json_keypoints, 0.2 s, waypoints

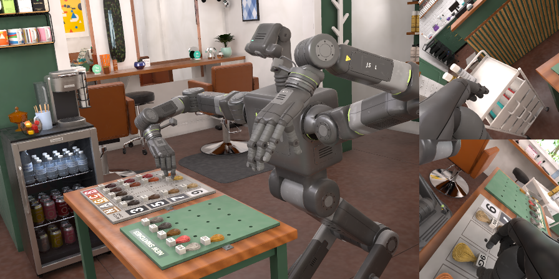R 324 -321 892, 0 5 -100, 0 100 5, 20, tips 15 23 125, 15 71 126, 7 44 68, -10 42 60, -22 40 54. L 439 432 1149, 0 0 -100, -100 0 0, 96, tips 15 12 123, 21 -106 124, 4 -106 125, -13 -107 122, -28 -104 102. Base. Camera 1007 1127 1430, -50 -83 -26, -84 53 -8
{"right": {"points": [323.8, -326.5, 1011.4, 323.5, -340.7, 890.6, 323.6, -301.0, 892.5], "thumb": [14.8, 22.8, 124.6], "index": [15.3, 71.2, 125.8], "middle": [6.7, 43.8, 68.1], "ring": [-9.9, 41.6, 60.1], "little": [-21.9, 40.5, 54.2]}, "left": {"points": [439.0, 432.4, 1269.3, 381.0, 432.2, 1149.3, 497.0, 432.3, 1149.3], "thumb": [15.0, 12.0, 123.1], "index": [21.1, -105.6, 124.2], "middle": [4.0, -106.2, 125.3], "ring": [-12.6, -106.9, 121.5], "little": [-28.2, -104.4, 102.2]}, "base": [0.0, 0.0, 0.000]}

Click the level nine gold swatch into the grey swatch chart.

{"right": {"points": [326.8, -317.3, 1017.6, 326.1, -326.5, 896.2, 326.3, -286.3, 899.9], "thumb": [14.9, 22.2, 124.6], "index": [15.3, 71.6, 125.8], "middle": [6.7, 43.8, 74.1], "ring": [-9.9, 42.0, 62.6], "little": [-22.0, 40.5, 57.2]}, "left": {"points": [439.0, 432.4, 1269.3, 381.1, 432.2, 1149.2, 497.1, 432.3, 1149.3]}}
